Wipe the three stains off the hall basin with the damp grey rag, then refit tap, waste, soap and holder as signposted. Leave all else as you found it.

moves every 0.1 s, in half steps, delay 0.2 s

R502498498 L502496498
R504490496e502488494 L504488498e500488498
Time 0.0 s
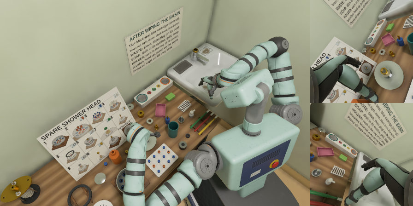C553 R559683405500600500459500591081t513490603i518589604m503590605e632633423 L473701352500600500540500409081t513510603i518411604m503410605e482685262

R504472496502500502500e511462478 L504472496502500500500e502464492
R504454494e515440471 L504456494502500502500e504442490
R506446494e515434469 L504446494e500432492
R504446498e513438473 L504446498e496434498
R502456502e509448480 L502454502e494442500
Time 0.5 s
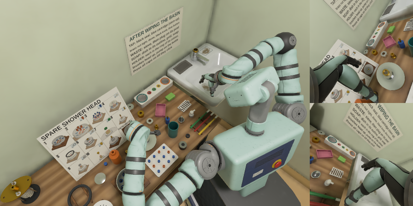C553 R559676404500600501459499591081t513490603i518589604m503590605e634625419 L473694352500600501541501409081t513510603i518411604m503410605e482679261

R500468506e505454484 L500466504e494448500
R500482506498500500500e500462490 L500480504498500500500e496458498
R502496502e498482496 L502494502
L502498500500500500500
L502498500
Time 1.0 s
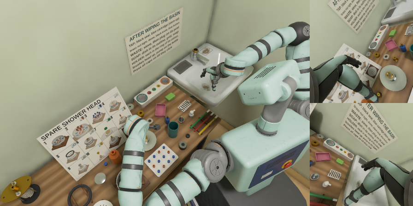C553 R559667404500600500459500591081t513490603i518589604m503590605e637610413 L473685352500600500540500409081t513510603i518411604m503410605e482663260

hold
hold
R504496496500500500500
R502498494496500500500
R502502490490502504500
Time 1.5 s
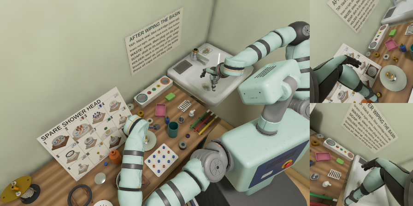C553 R559668405500600500459500591081t513490603i518589604m503590605e637610413 L473686352500600500540500409081t513510603i518411604m503410605e482663260

R501508482480504505500e504510508
R499512472470504507500e506512510
R500512460462506510500e509518516
R498510452451510514500e513522521
R496506444441514515500e515526525
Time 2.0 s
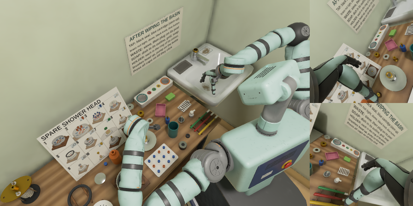C553 R558671398494597477462519591081t513490603i518589604m503590605e638613416 L473686352500600500540500409081t513510603i518411604m503410605e481663260

R495496436431520517500e517532527
R491482432421526517500e521536529
R489464433411532516500e523542529
R485444441403538516500e529544529
R482426455395544513500e531550529
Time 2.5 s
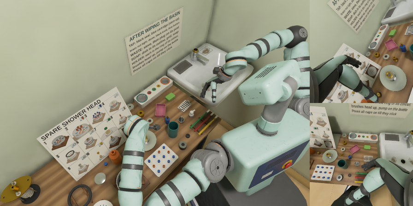C553 R554667379470560426473569567081t513490603i518589604m503590605e644621423 L473686352500600500540500409081t513510603i518411604m503410605e482663260

R481408477387550509500e533552527
R480396507380556503500e537554526
R480392539372560498500e541554522
R483400577366562494500e541560520
R487416614364562490500e543560518
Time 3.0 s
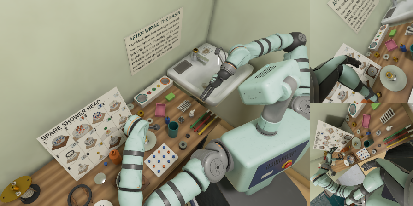C553 R547640377428472436481596479081t513490603i518589604m503590605e654634429 L473686352500600500540500409081t513510603i518411604m503410605e482663260

R498440646362564488500e548558512
R512466673362566488500
R533494696364570488500
R557518709370572490500e558540493
R585540708378576493500e563534487
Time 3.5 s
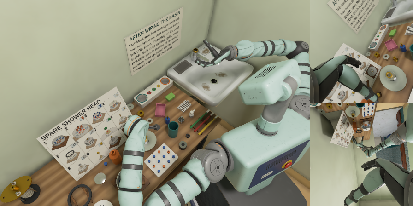C553 R547627422416466543449519416081t513490603i518589604m503590605e668646431 L473686352500600500540500409081t513510603i518411604m503410605e482663260

R614556695386578493500e563526481
R637564672394576495500e559520477
R652570641400574498500e557512472
R658570605408570498500e553506470
R653564567416562498500e551500468
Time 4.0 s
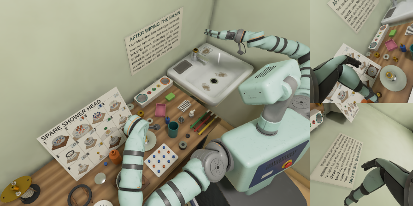C553 R580645473467546582409461485081t513490603i518589604m503590605e685653425 L473686352500600500540500409081t513510603i518411604m503410605e482663260

R645556536422552499500e543496468
R630544512428544499500e539494468
R612534493436538499500e529492473
R597524482444532500500e525492475
R583514476452526500500e521490477
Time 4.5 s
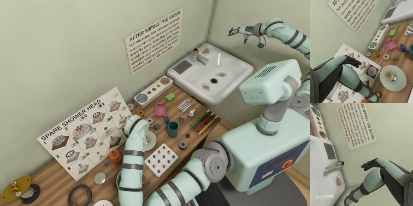C553 R615661481496590543416473547081t513490603i518589604m503590605e695652417 L473686352500600500540500409081t513510603i518411604m503410605e482663260

R569506473460520500500e517492481
R553502474468516501500e513494485
R541500478476512499500e508498490
R529496483484508499500
R517496489490504500500
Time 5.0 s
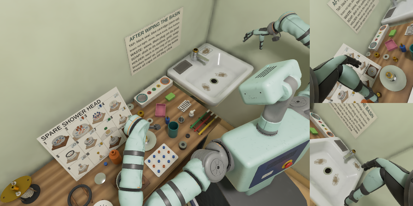C553 R635665473500600505429497570081t513490603i518589604m503590605e702649409 L473686352500600500540500409081t513510603i518411604m503410605e482663260

hold
hold
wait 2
R502496498
R504494496
hold
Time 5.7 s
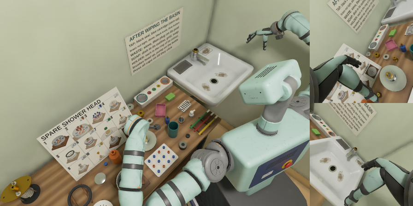C553 R637665472500600500430500572081t513490603i518589604m503590605e702649409 L473686352500600500540500409081t513510603i518411604m503410605e482663260

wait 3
L502498500
L502498506500502498500
L501500512502504494500e487512517
L501502520504506494500e483522521
L501504526504508494500e481520527
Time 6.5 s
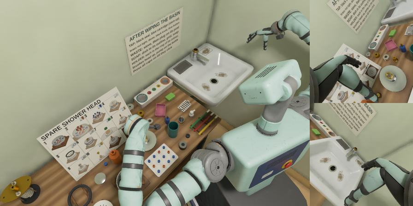C553 R637664471500600500430500572081t513490603i518589604m503590605e703648408 L473686353500600500540500408081t513510603i518411604m503410605e481663260

L501504532502510492500e476520535
L502502538502512490500e474518541
L504502544504514492500e474516547
L506500548504516494500e472512551
Re498500502 L506494552502516494500e473508559
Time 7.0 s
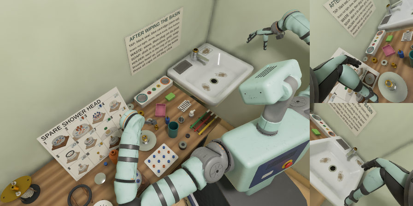C553 R637664472500600500430500572081t513490603i518589604m503590605e703648408 L474687362508600502532499405081t513510603i518411604m503410605e476668269

Re498496502 L504490554500516496500e473500561
Re498498502 L504488554500516498500e477496563
Re498498502 L502480552502516500500e479488559
Re498500502 L500476550502514502500e483482557
Re498510506 L496472546500512506500e490476556
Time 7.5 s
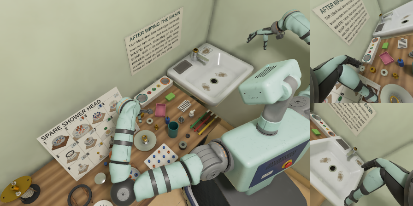C553 R637664472500600500430500572081t513490603i518589604m503590605e703648408 L475686378513599501515499401081t513510603i518411604m503410605e468668287

L492466542500510506500
L488462536500506506500e494464542
L485462527502504508500e496468536
Re498496500 L481460521502502508500e499468526
L479460515502502508500e501468524
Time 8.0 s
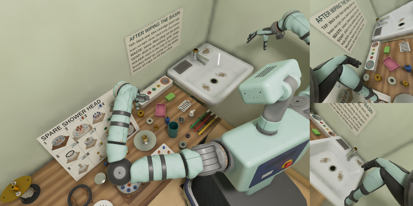C553 R637664472500600500430500572081t513490603i518589604m503590605e703649408 L473679389509600498506498400081t513510603i518411604m503410605e466661298

Re496512510 L480464509502500506500e503472516
L480462507502498506500e504472510
L482468503502498506500e504478510
L486472499502498504500e504482506
L488478497502498504500e502488506
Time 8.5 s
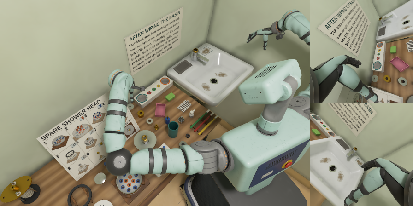C553 R637664472500600500430500572081t513490603i518589604m503590605e703649408 L466668394502600499506499400081t513510603i518411604m503410605e467651303

L492484498
L496492496
hold
hold
hold
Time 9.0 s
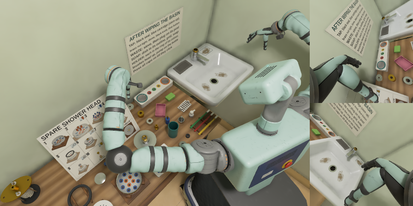C553 R637664471500600500430500572081t513490603i518589604m503590605e703649408 L463665394500600500507500400081t513510603i518411604m503410605e467649303

hold
L502496496
L502494496
hold
hold
hold
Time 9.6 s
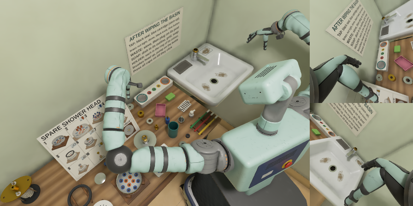C553 R637664472500600500430500572081t513490603i518589604m503590605e703649408 L464664394500600500507500400081t513510603i518411604m503410605e467649303

hold
Ri501500500
Ri502500500m501500500
Rm502500500
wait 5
B501499507
B504496522
B507493539
B510490552
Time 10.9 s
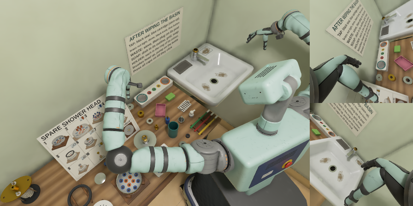C553 R636664472500600500430500571081t513490603i520589604m505590605e702649409 L463664393500600500508500400081t513510603i518411604m503410605e467649302

B512489561
B512488564
B511489562
B510490554
B508493541
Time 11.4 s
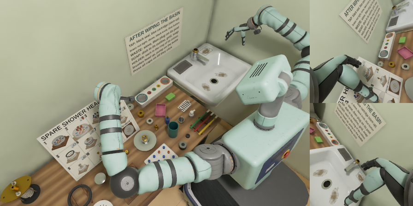C553 R602665484500600500416500554081t513490603i520589604m505590605e678649439 L451665369500600500530500404081t513510603i518411604m503410605e477649278

B504496524
hold
hold
hold
L502498498
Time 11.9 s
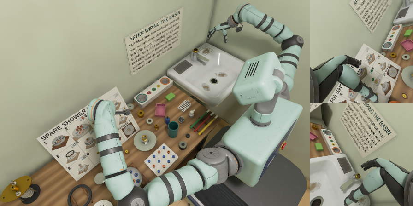C553 R586664486500600500410500545081t513490603i520589604m505590605e669648448 L448664355500600500540500408081t513510603i518411604m503410605e481649270

hold
hold
hold
hold
R492506500500504500500t500501500i500496501m500498500
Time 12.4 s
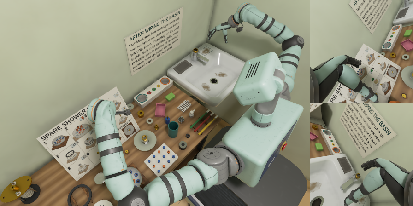C553 R586665486500600500411500545081t513490603i520589604m505590605e669649448 L448665355500600500539500408081t513510603i518411604m503410605e481649271

R478518505500508500500t500507501i500490501m500493500
R462534510500512500500t500512501i500486501m500488500
R447548512500518500500t500515501i500488500m500488500
R435560513500522502500t500512500i500496500m500488500
R429566515502524502500t500505500i500496500m500495500
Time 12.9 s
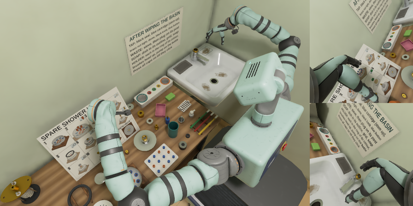C553 R580671488500600500414500551068t513498604i520577606m505581605e663653452 L448665355500600500539500408081t513510603i518411604m503410605e481649271

R427568515502526500500t500503500i500497500m500495500
R427568515500526500500t500512500i500494500m500495500
R427570515500526502500t500502500i500499500m500498500
R427572515502526502500t500511499i500494500m500494499
R431572515502524500500t500496500i500501500m500501500
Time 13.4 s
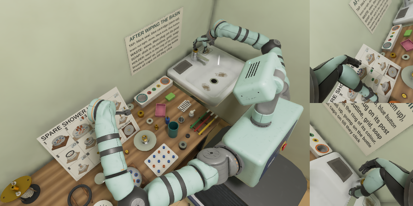C553 R560690492500600499429501570046t513511605i520570606m505570605e645663459 L448664355500600500539500408081t513510603i518411604m503410605e481649270

R439568513502522500500
R454556510502516500500
R470544507502512502500
R486530503
R496518500
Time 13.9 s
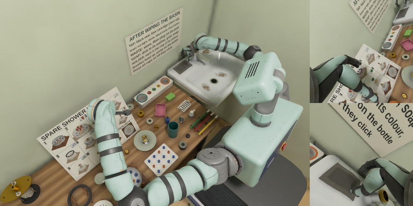C553 R543708496501600500443501582049t513509605i520570606m505571605e628673459 L448665355500600500539500408081t513510603i518411604m503410605e481648270

hold
R502500500
hold
hold
hold
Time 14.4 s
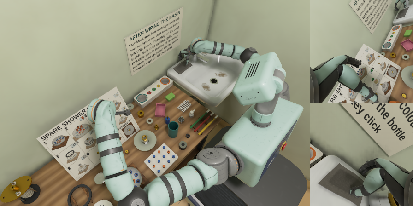C553 R541712497500600500445500583050t513509605i520570606m505571605e627674459 L448665355500600500539500408081t513510603i518411604m503410605e481649270

R502514498
R500530496
R500534498
R498530498
R500524496
R500514498
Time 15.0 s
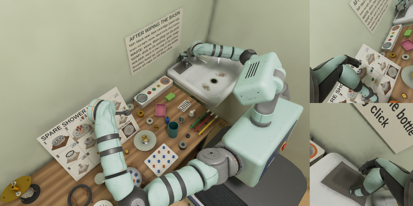C553 R541718496500600500445500583050t513509605i520570606m505571605e627678459 L448665355500600500539500408081t513510603i518411604m503410605e481649270

R502504498
hold
hold
hold
R502498500t500505500i500495500m500495500
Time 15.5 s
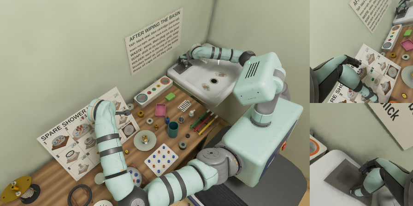C553 R541722496500600500445500583050t513509605i520570606m505571605e627679459 L448665355500600500539500408081t513510603i518411604m503410605e481649270

hold
Rm500495500
R502498498t500504500i500495500m500495500
R502500498t500504500i500495500m500495500
Rt500504500i500495500m500495500
Rt500504500i500494500m500495500
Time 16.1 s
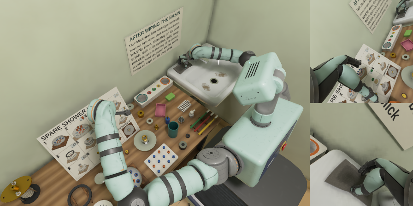C553 R541722496500600500445500583037t513514605i520563606m505563605e627679459 L448665355500600500539500408081t513510603i518411604m503410605e481649270

Rt500505500i500494500m500495500
Rt500505500i500494500m500495500
Rt500505500i500494500m500495500
Rt500506500i500494500m500495500
R502500500t500506500i500494500m500495500
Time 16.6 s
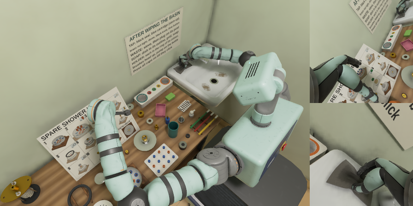C553 R541722496500600500445500583024t513520605i520556606m505557605e627679459 L448665355500600500539500408081t513510603i518411604m503410605e481649270

Rt500506499i500494499m500495500
Rt500506499i500493499m500495500
Rt500506500i500494500m500495500
Rm500495500
Rt500505500i500494500m500495500
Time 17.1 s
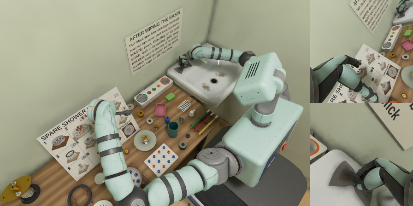C553 R541722496500600500445500583008t513527605i520547606m505548605e627679459 L448665355500600500539500408081t513510603i518411604m503410605e481649270

Rt500507499i500493498m500495500
Ri500493498m500495500
R502500500t500504499i499497499m500494499
Rt500506499m500498499
R504500498t502527489i495489495m499489493
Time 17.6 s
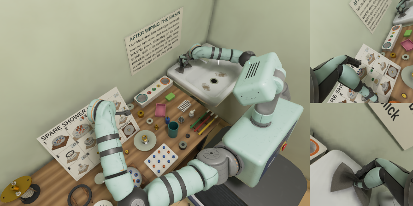C553 R541722496500600500445500583004t513527606i521543606m506544606e627679459 L448665355500600500539500408081t513510603i518411604m503410605e481649270

Rt506545473i493479489m497480486
Rt510552456i491472481m495474479
R502498500i492471481m494474480
Rt510550457
Ri491473482m496473479
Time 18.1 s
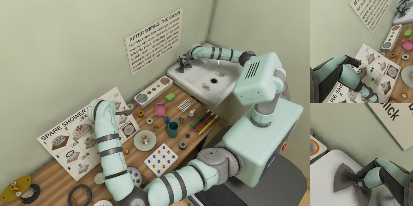C553 R541722496500600500445500583000t512531605i520542605m506544606e627679459 L448665355500600500539500408081t513510603i518411604m503410605e481649270

Ri490473482
hold
R504488500
R504466498t510550458
R510452490500496500500
R525454477500488500500
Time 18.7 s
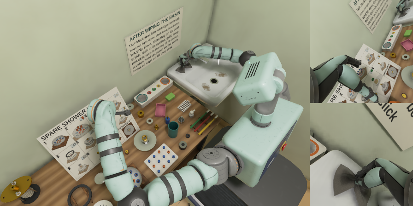C553 R541720496500600500445500583000t513532604i520541605m505543605e627679459 L448665355500600500539500408081t513510603i518411604m503410605e481649270

R546470462500480500500
R564492447500472500500
R575506437498466500500
R577514431498464500500
R575526433498464498500
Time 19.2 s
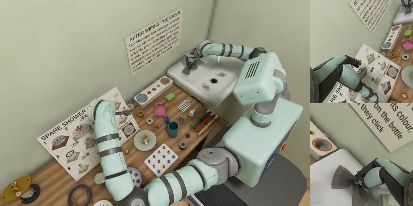C553 R552713486500600501431499572000t513532604i520541605m505543605e640674459 L448664355500600500539500408081t513510603i518411604m503410605e481648270

R573542437498466498500
R560564449498472500500
R544586462498478500500
R527590477498486500500
R513578489
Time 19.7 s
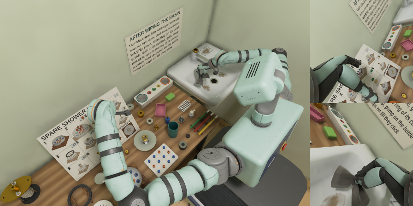C553 R571728470500600500412500547000t513533604i520541605m505542605e664673453 L448664355500600500539500408081t513510603i518411604m503410605e481649270

R504558496
R502534498
R502516498
hold
R502500498
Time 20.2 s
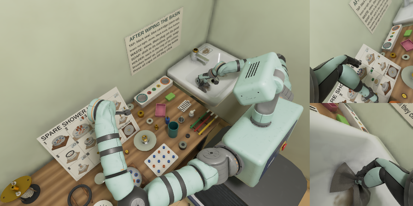C553 R572743469500600500411500545000t513533604i520541605m505542605e665681452 L448664355500600500539500408081t513510603i518411604m503410605e481649271

hold
hold
R511500488
R527500471
R542498458
R548498452
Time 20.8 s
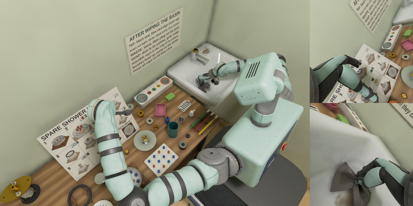C553 R573743468500600500411500545000t513533604i520541605m505542605e666680451 L448665355500600500539500408081t513510603i518411604m503410605e481649271

R544500466
R530500491
R505500516
R478500535
R464500544
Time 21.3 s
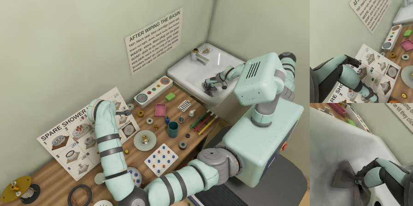C553 R583743460500600500411500545000t513533604i520541605m505542605e673674448 L448664355500600500539500408081t513510603i518411604m503410605e481649271

R462500546
R478500535
R503500518
R528500493
R546500466
